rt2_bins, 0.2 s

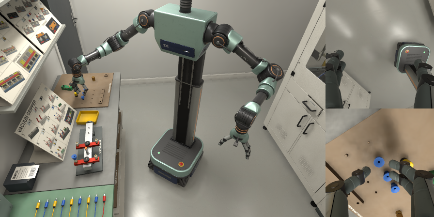R 412 -623 77, 1 -6 -100, 19 -98 6, 34, tips 0 -26 145, 12 25 147, -12 25 147. L 378 502 139, 0 0 -100, 0 -100 0, 126, tips 0 75 145, 12 -74 147, -12 -74 147. Base. Camera 1177 546 1046, -64 -39 -66, -53 85 1

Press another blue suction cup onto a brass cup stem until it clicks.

0 129 128 118 128 128 128 187 128 128 128 128 128 128 128 128 128 128 128 128 128 128 128 0 128 128 128 128 128 128 128 128 128 128 128 128
